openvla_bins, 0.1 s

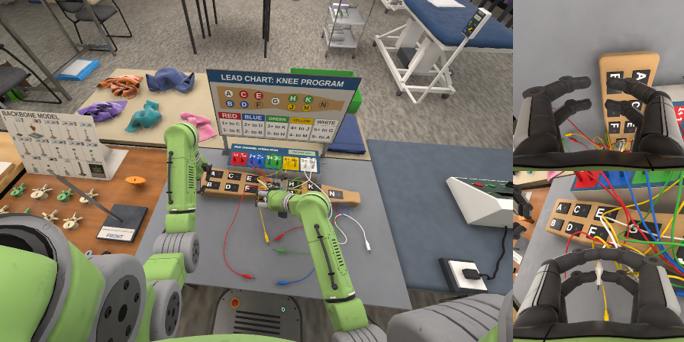R 26 95 764, -50 -2 87, 87 1 50, 0, tips 18 -2 130, 18 9 129, -18 10 129, -18 -10 129. L -210 49 787, 0 57 82, 23 -80 56, 19, tips 18 17 130, 18 -18 130, -18 -18 130, -18 18 130. Base. Camera 1543, 0 -58 -82

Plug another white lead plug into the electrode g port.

132 121 128 155 130 137 0 128 128 128 128 128 128 128 128 128 128 128 128 128 128 128 128 128 128 39 128 128 128 128 128 128 128 128 128 128 128 128 128 128 128
